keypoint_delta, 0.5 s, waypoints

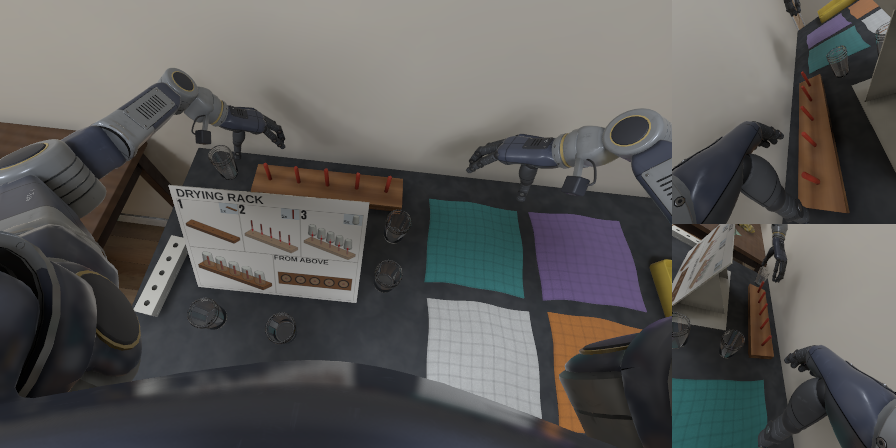R 345 548 365, 1 100 0, -76 0 65, 96, tips 16 -12 123, 21 106 124, 4 106 125, -13 106 122, -27 101 104. L -201 634 522, 5 100 -1, -95 5 -31, 96, tips 15 12 123, 21 -106 124, 4 -106 125, -12 -107 122, -28 -104 102. Base. Head 6 64. Camera 800, 0 90 43, 100 0 0

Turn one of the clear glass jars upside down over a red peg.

R497499500501500501501501501t500500500i500500500m500500500r500500500l500503499 L497501500500501501500500501t501500500i500500500m500499501r500500500l500500500 B500581500 E500500
